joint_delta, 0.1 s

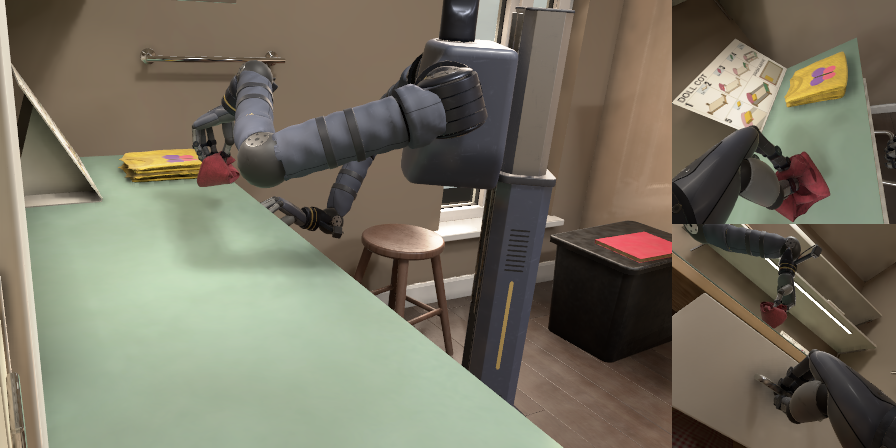R joints 37 54 -102 87 -106 -68 163, 478 -204 70, 77 48 -41, 35 22 91, 0, tips 15 40 124, 21 51 125, 4 48 125, -13 49 122, -28 56 109. L joints 69 12 -67 99 39 -88 54, 550 -57 274, 2 -1 -100, -94 33 -2, 5, tips 18 -28 125, 22 -49 125, 8 -48 126, -13 -48 122, -28 -49 109. Torso joints 574. Base. Camera 188 1356 639, 5 -94 -33, -99 -8 6

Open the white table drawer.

R500501500502500499500500t505536479i498482490m501492495r501494497l501497499 L500500500501500499500495t500469489i497517492m497509495r500500500l500500500 B500500500
